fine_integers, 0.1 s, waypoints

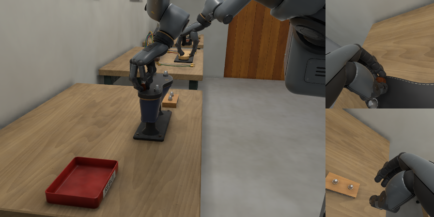R 512 -388 218, 0 0 -100, 100 0 0, 29, tips 17 24 124, 26 69 125, 6 69 125, -13 40 67. L 526 41 175, 0 -1 -100, -56 -83 0, 10, tips 16 -33 123, 25 -59 124, 6 -61 124, -13 -41 58. Base. Camera 164 837 416, 33 -88 -34, -93 -35 2
51175,-38764,21760,-22213,-22212,-10,2932,1696,2362,12362,2556,6947,12483,560,6940,12464,-1311,4034,6678,52573,4138,17539,29971,-9274,86,1025,1599,-3301,12341,2459,-5901,12421,560,-6051,12431,-1338,-4115,5778,0,0,0

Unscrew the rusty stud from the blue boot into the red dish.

51239,-38764,21694,-22201,-22208,-1,2901,1710,2372,12365,2565,6940,12485,560,6932,12467,-1291,3963,6735,52844,4330,17541,31076,4735,-2,0,1838,-4879,11825,2382,-5364,12194,560,-5323,12094,-1325,-4121,5761,-4,0,-6
